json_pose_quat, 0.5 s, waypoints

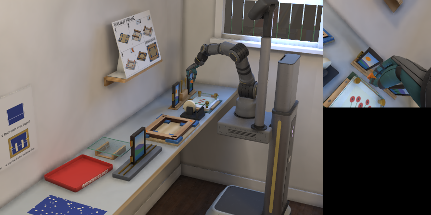R 434 -53 188, -11 1 -99, 99 -2 -11, 7, tips 13 29 104, 17 48 105, 3 48 105. Base. Camera -647 2527 1102, 42 -83 -37, -89 -45 0
{"arm": {"position": [0.434, -0.053, 0.188], "rotation": [0.040, -0.712, -0.700, 0.035], "gripper": 0.007, "thumb": [0.013, 0.029, 0.104], "index": [0.017, 0.048, 0.105], "middle": [0.003, 0.048, 0.105]}, "base": [0.000, 0.000, 0.000]}

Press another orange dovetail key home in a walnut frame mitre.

{"arm": {"position": [0.447, 0.132, 0.148], "rotation": [0.073, -0.861, -0.502, 0.040], "gripper": 0.000, "thumb": [0.014, 0.035, 0.103], "index": [0.017, 0.044, 0.104], "middle": [0.004, 0.045, 0.104]}}
